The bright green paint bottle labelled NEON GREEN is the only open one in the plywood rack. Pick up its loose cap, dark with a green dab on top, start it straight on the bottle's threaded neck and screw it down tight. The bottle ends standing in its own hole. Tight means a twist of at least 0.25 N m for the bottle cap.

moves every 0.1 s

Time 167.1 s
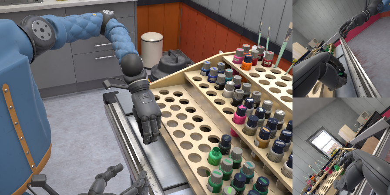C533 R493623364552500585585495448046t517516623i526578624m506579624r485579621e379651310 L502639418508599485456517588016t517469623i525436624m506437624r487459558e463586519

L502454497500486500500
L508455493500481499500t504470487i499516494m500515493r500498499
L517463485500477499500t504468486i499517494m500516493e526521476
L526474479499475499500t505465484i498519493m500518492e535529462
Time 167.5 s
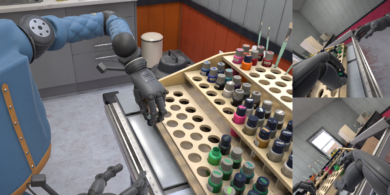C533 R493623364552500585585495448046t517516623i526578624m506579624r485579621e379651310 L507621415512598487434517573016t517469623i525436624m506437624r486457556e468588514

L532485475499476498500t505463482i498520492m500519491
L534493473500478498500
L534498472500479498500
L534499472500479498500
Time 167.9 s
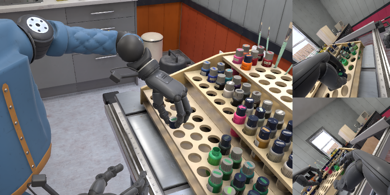C533 R493623364552500585585495448046t517516623i526578624m506579624r485579621e379651310 L522617404518598491414520546016t517469623i525436624m506437624r486457556e483600494

L535499473500479498500
L535500473500479497500
L534501474500480497500e515502450
L532502475500481498500e511499454
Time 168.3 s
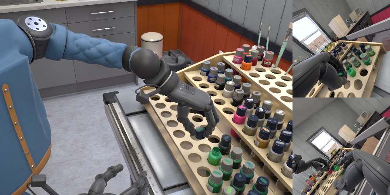C533 R493623364552500585585495448046t517516623i526578624m506579624r485579621e379651310 L538617393522597497404522517016t517469623i525436624m506437624r486457556e492604472

L523504482500486498500
L513507489500492498500
L505508496500497499500
L501505499
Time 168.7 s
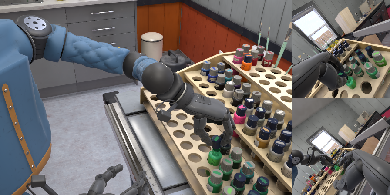C533 R493623364552500585585495448046t517516623i526578624m506579624r485579621e379651310 L546619388524597500403524503016t517469623i525436624m506437624r486457556e493604462

L499502501
R499499500
L499500500
hold
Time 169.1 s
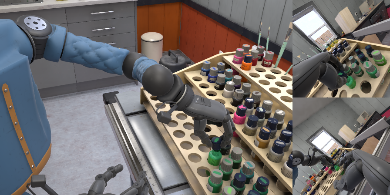C533 R493624364552500585585495448046t517516623i526578624m506579624r485579621e379651310 L546620388524597500403524503016t517469623i525436624m506437624r486457556e493605462

hold
hold
L498501500499500500500
L497504501498500501500
L498504501498500501500
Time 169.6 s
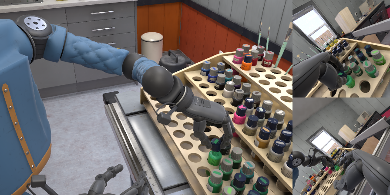C533 R493624364552500585585495448046t517516623i526578624m506579624r485579621e379651310 L546622388523597499403523503016t517469623i525436624m506437624r486457556e493605462

L500502500
L501500500
L501499500
L502499500
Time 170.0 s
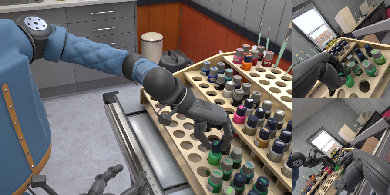C533 R493624364552500585585495448046t517516623i526578624m506579624r485579621e379651310 L546623388523597498403523503016t517469623i525436624m506437624r486457556e493606463

L502499500
L501500500500500503500
L500500500500500506500
L499500500500500508500
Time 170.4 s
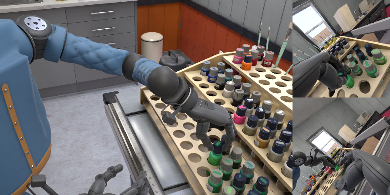C533 R493624364552500585585495448046t517516623i526578624m506579624r485579621e379651310 L547623388518598498402518503016t517469623i525436624m506437624r486457556e493606462

L498500500501501508500
L499499500501500505500
L499498500500500502500
hold
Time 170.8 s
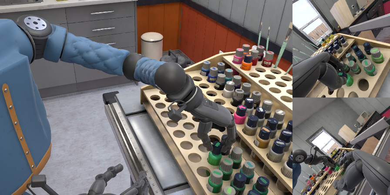C533 R493624364552500585585495448046t517516623i526578624m506579624r485579621e379651310 L547624388510599498401510503016t517469623i525436624m506437624r486457556e493605460

hold
L499495500
L498491501500500499500
L495491501500500493500
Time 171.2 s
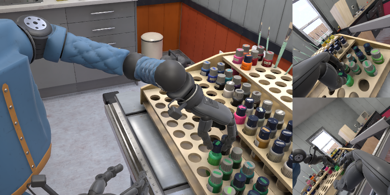C533 R493624364552500585585495448046t517516623i526578624m506579624r485579621e379651310 L547622388511599498401511503016t517469623i525436624m506437624r486457556e494604460

L493494501499500487500
L494497500499500490500
hold
hold
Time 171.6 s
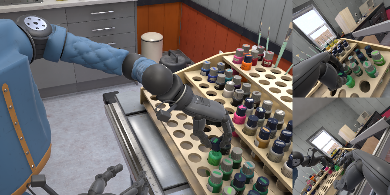C533 R493623364552500586585495448046t517516623i526578624m506579624r485579621e379651310 L545621388523597497403523503016t517469623i525436624m506437624r486457556e493606463

Lt506464483
hold
hold
L499501500500500499500
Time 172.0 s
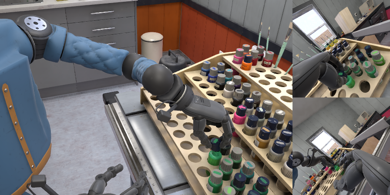C533 R493624364552500585585495448046t517516623i526578624m506579624r485579621e379651310 L545621388523597497403523503016t518469623i525436624m506437624r486457556e493606463

L499503500500500498500
L499503500t503470487i499517494m500515493
L500501500t502474490i499514495m500512495
L501500500
